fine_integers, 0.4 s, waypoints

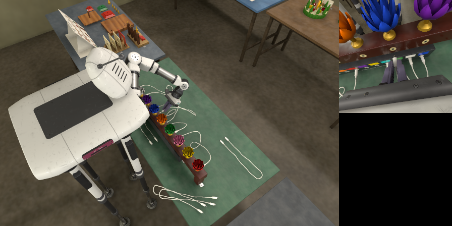R 489 81 932, -70 3 -71, 3 100 0, 10. Base. Camera -10 -723 2248, 32 47 -82, 81 -58 -2
48937,8121,93218,-367,-23620,-203,1010,0,0,0

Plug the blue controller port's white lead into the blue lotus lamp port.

47437,8077,93503,-374,-23699,-191,0,-13,2,1
